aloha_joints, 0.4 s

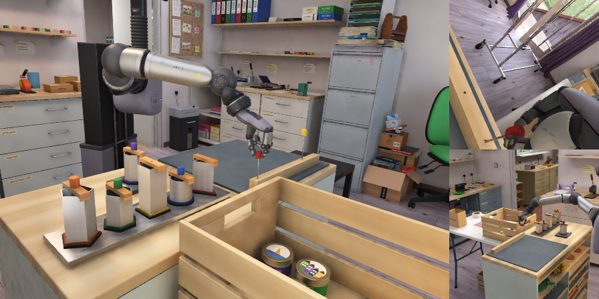R joints 120 57 49 71 -79 -43 15, 623 -369 109, 3 1 -100, 100 -6 3, 3, tips 13 28 104, 13 51 105, 5 36 60, -8 34 53. Torso joints 736. Base. Camera 759 -1126 340, -28 92 -28, 95 30 5
[2.088, 0.995, 0.860, 1.234, -1.370, -0.756, 0.256, 0.04, 0.013, 0.028, 0.104, 0.013, 0.051, 0.105, 0.005, 0.036, 0.060, -0.008, 0.034, 0.053, 0.736, 0.000, 0.000, 0.000]

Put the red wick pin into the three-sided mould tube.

[2.142, 0.986, 0.885, 1.212, -1.350, -0.836, 0.230, 0.00, 0.013, 0.037, 0.102, 0.014, 0.043, 0.103, 0.005, 0.036, 0.055, -0.008, 0.034, 0.051, 0.736, 0.000, 0.000, 0.000]
